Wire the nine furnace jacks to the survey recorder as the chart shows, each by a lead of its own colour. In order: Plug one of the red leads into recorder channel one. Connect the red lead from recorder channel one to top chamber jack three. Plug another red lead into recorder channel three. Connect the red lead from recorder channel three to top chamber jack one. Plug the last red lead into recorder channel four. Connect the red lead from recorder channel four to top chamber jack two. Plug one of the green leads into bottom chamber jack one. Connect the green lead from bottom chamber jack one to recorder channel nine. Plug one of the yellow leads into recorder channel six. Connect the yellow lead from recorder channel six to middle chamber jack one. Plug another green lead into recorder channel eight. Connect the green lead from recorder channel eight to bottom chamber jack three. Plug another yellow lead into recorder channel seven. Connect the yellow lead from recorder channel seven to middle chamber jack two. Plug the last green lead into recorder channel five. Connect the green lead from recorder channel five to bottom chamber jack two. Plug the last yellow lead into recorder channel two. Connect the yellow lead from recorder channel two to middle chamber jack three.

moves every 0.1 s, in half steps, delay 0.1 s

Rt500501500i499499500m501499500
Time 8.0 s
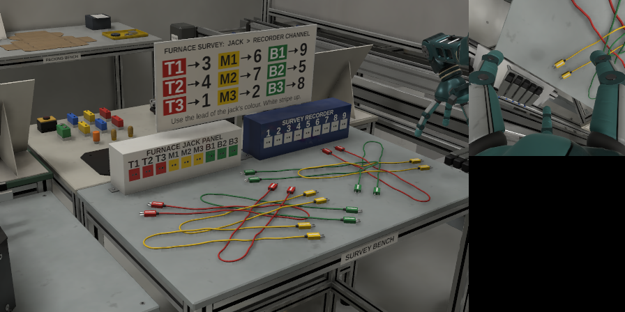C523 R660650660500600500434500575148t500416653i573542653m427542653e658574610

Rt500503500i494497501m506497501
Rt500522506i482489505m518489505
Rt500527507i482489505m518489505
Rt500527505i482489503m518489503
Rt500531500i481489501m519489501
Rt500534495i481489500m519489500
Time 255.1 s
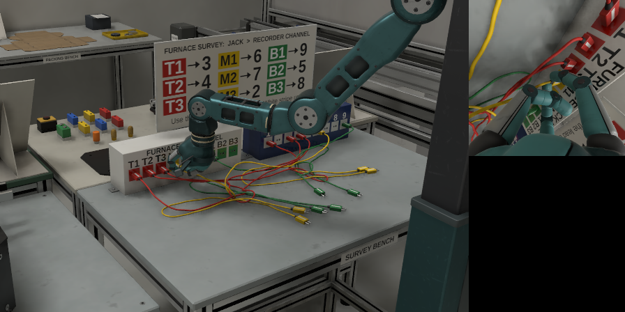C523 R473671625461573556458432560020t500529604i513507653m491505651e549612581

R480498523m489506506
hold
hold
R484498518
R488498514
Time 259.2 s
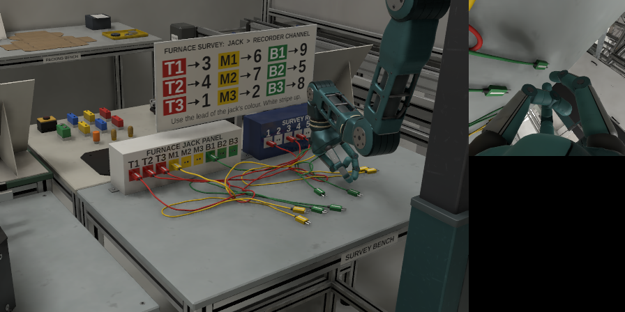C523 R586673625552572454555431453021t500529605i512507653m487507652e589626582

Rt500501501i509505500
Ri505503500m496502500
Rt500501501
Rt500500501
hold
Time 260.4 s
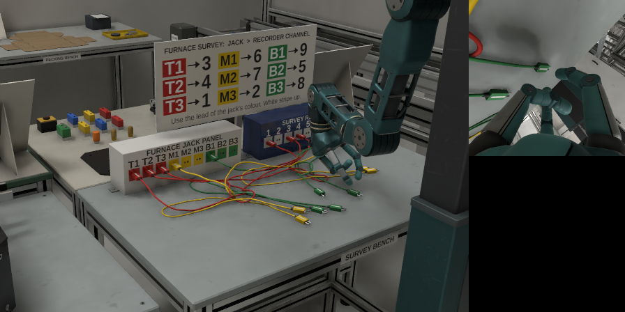C523 R587676625552572453553430452037t500530606i522513652m478513652e590626582

R506534502
R504528501500502500500
R502520501
R500514500
hold
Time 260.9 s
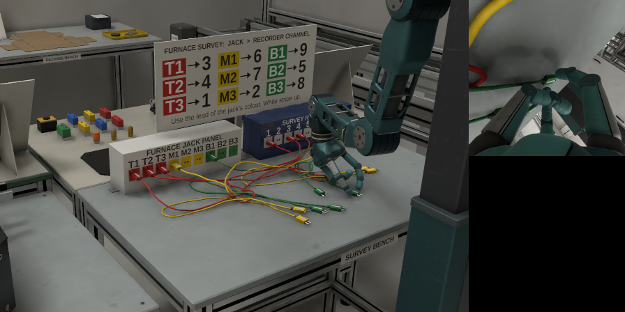C523 R587683625551571452552430451037t500529607i522513652m478513652e590626582

hold
hold
R500500500i492495501m508495501
Ri485491493m515491493
Ri484491492m516491492
Ri484491491m516491491
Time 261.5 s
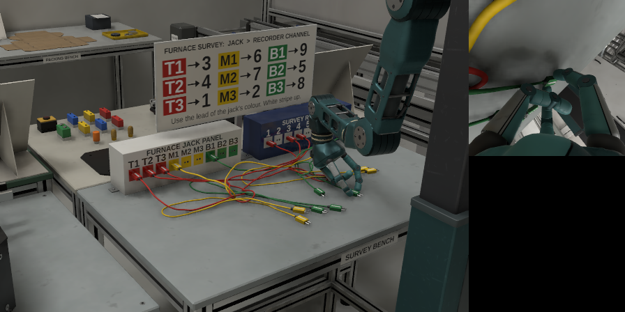C523 R587683625551572453552430451026t500529607i515509651m485509651e590626582

Ri485491491m515491491
hold
hold
hold
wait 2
R500496500
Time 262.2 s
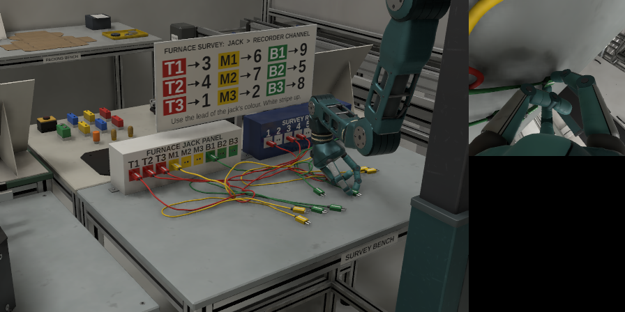C523 R587683625551572453552430451025t500530607i514508650m485509651e590626582

R500492500
R500482500
R500470500
R499456502500498500500
R499448504500494500500
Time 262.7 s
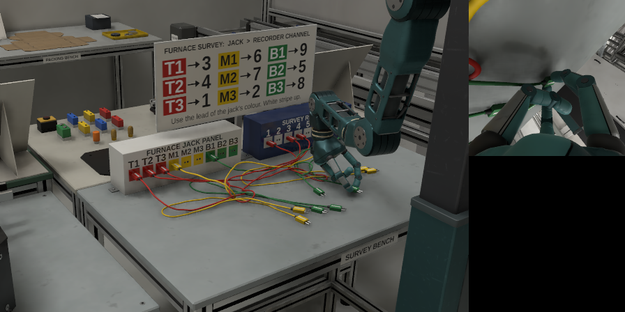C523 R587679625551572453552430451025t500530606i514508650m485509651e590626582

R502446513501482498500
R506452524504468498500
R510462535504450498500
R511472542504438498500
R513480546504432498500
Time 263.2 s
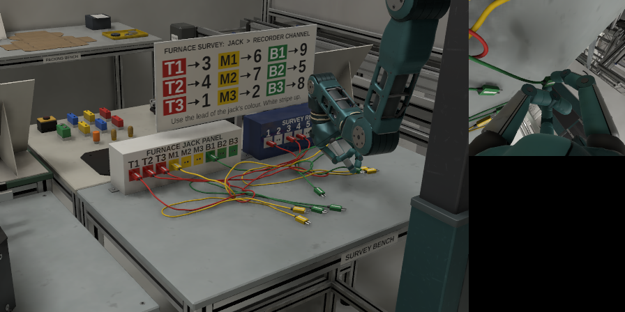C523 R589667630560573467562431462025t500530607i514508650m485509651e589626582

R515482547504432495500
R516484548504430495500
R518484547504428495500
R519488548502430494500
R521488550502430494500
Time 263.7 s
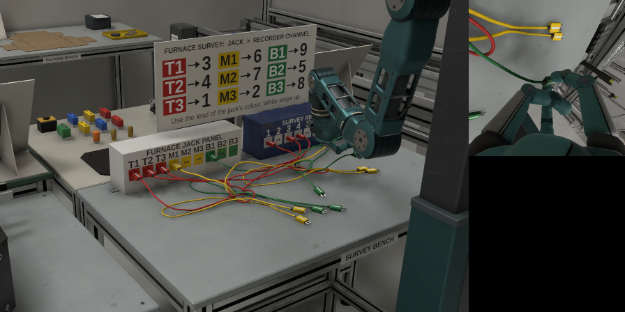C523 R593662645569571515571430506025t500529607i514508650m485509651e591627578

R523492549500430494500
R523494549500428494500
R525496551501428493500
R525496551501430493500
R526498552500430494500
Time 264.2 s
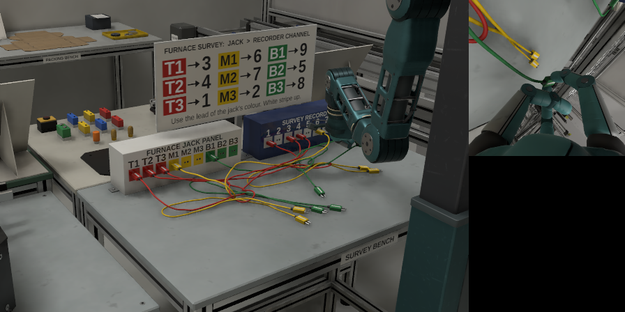C523 R599660659550568554551426545025t500530606i514508650m485509650e594628574

R527502555498430496500
R528504556497428495500
R528506556497428495500
R528508559497428495500
R528508559497430495500
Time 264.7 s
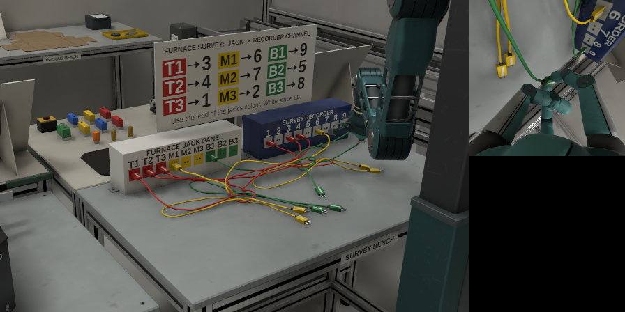C523 R605661673512568573512426567025t500530606i514508650m485508650e598627581

R528508562495430496500
R528510562494430498500
R524514563494434498500
R514516563494442498500
R499520562496458499500
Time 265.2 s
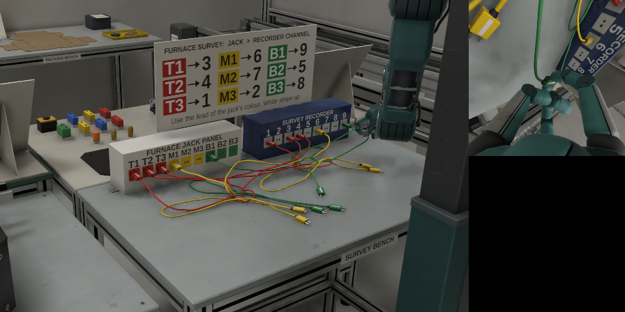C523 R610665689471571564470429564025t500529607i514508650m486508650e607618602

R484522558497472500500
R474524551498486499500
R473520543
R478512531
R486506519
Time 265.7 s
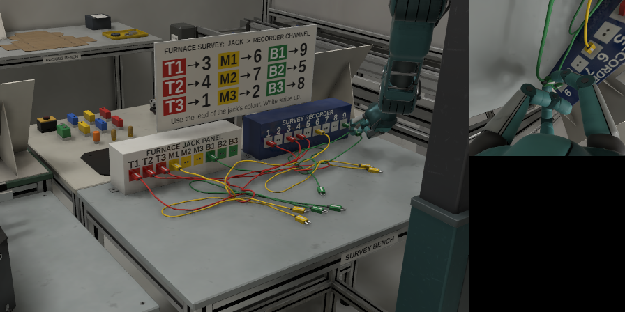C523 R605670702460572557458430559025t500530607i515508650m486508650e608609616

hold
R499502502
hold
R500500500
hold
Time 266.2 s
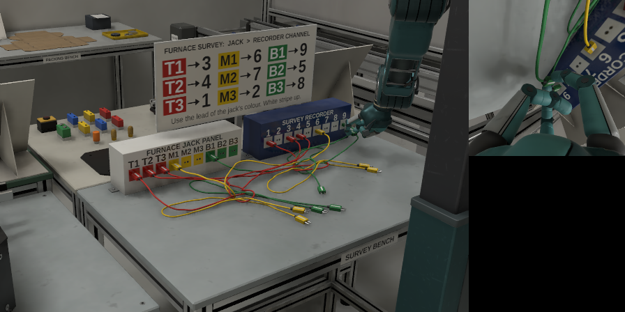C523 R604670704461572557458431559025t500530606i515508650m486508650e607608617

hold
B504500500
B513500500
B522500500
B522500500
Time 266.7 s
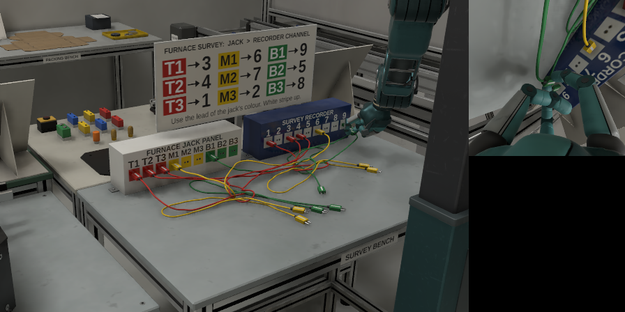C523 R603670706461572558459430559025t500529607i515508650m486508650e605608621

B513500500
hold
hold
B500500500
hold
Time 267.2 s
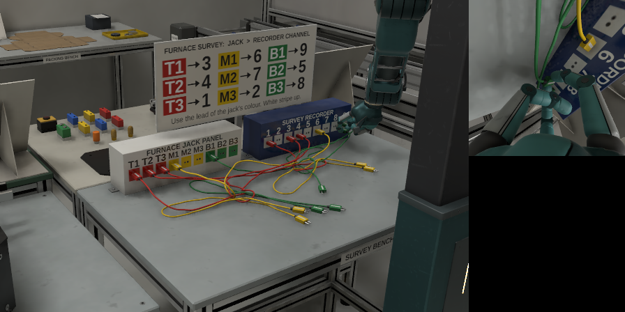C523 R600670710461572557459431559025t500530606i515508650m486508650e603608624

hold
hold
hold
hold
R500498500
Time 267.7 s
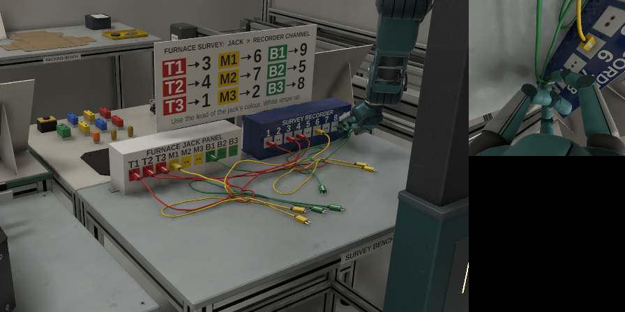C523 R599671711461572557458431559025t500530607i515508650m486508650e603608624

R493500508500498500500
R487504518
R483504522500498500500
R484504521500498500500
R487502518
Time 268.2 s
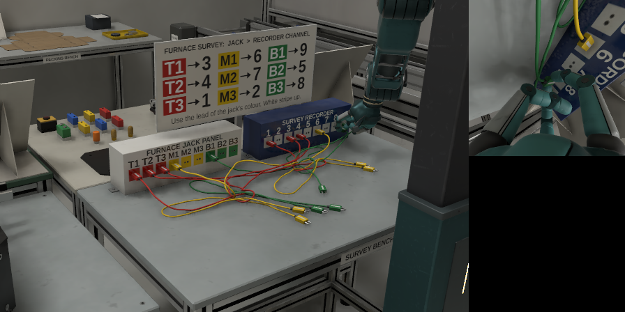C523 R597671714460572557458431558025t500529607i515508650m486508650e602605628

R488500516
R484500521
R483504522
R483504522
R482502521
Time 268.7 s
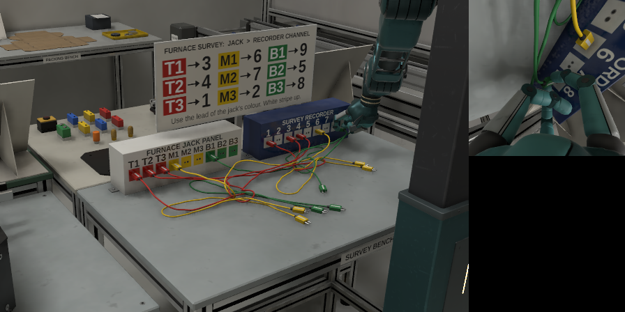C523 R597671715460572556458431559025t500530607i514508649m486508649e602602631

R482502521
hold
Rt500500499
hold
R492502509
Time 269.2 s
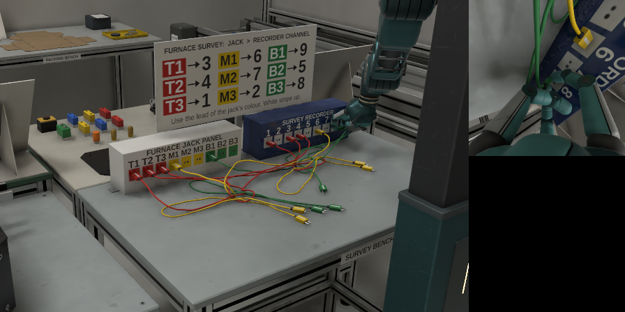C523 R595672717460572556458431558025t500530606i515508650m486508649e601600632

hold
Rt500500501
R504498498
Rt500500498
Rt500499497
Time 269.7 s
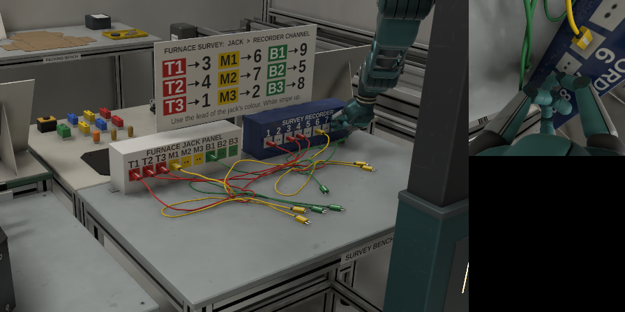C523 R594672718460572557457431558012t500529606i506504646m494503645e601600633

R497502500
Ri515509507m485509507
Rt500500501
Ri514508505m486508505
Rt500501502m490506503
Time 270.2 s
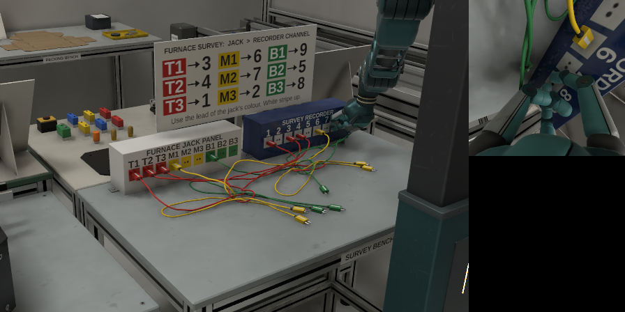C523 R594672718460572556457431558026t500529604i516509651m485508650e601600633

Ri508505502m486508503
Rt500501502i510506503m484509504
R502500504t500500501i511506503m483510504
Ri511506504m484510504
Ri509505504
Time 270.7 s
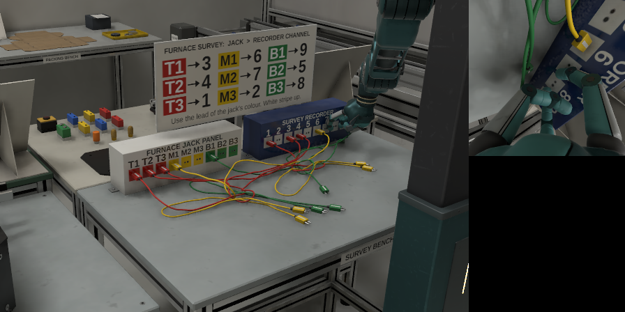C523 R594672717459572556457431558039t500530607i524514652m477513652e601601632

Ri506503503m487507503
Ri504502503m489506504
Ri502501502m491505504
Ri500500501m493504504
R502500510i499499499m494503503
R506500505i497498497m495503501
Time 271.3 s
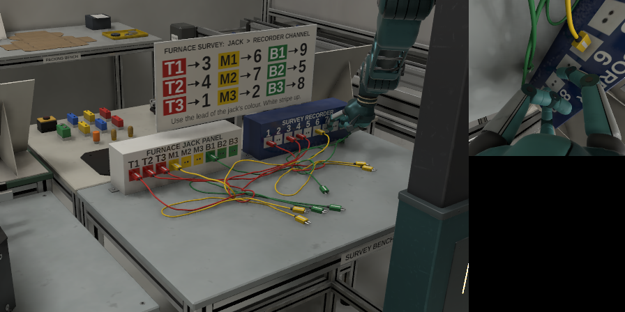C523 R594671717459572556457431558038t500529607i523513654m478513654e601601632

R512498492i498499497m495503500
R522494477499504502500m494504499
R534488466i501500500
R543484460i501501501m497502499
R547482461m499500500
